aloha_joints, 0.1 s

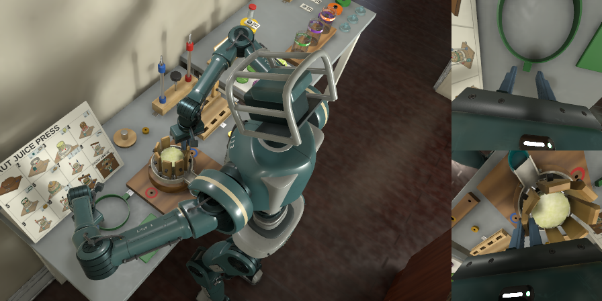R joints 99 17 -108 115 -90 73 -61, 341 -15 171, 2 -1 -100, 38 92 0, 11. L joints 82 66 -112 95 -97 61 -58, 427 384 49, 1 0 -100, -100 0 -1, 39. Torso joints 455. Base. Camera -175 659 1395, 26 -50 -82, -80 -59 11
[1.435, 1.151, -1.956, 1.662, -1.693, 1.059, -1.019, 0.36, 1.720, 0.292, -1.884, 2.002, -1.570, 1.277, -1.058, 0.10, 0.455, 0.000, 0.000, 0.000]

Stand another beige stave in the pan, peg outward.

[1.435, 1.151, -1.955, 1.662, -1.692, 1.060, -1.019, 0.36, 1.718, 0.291, -1.887, 2.002, -1.574, 1.275, -1.056, 0.24, 0.454, 0.000, 0.000, 0.000]
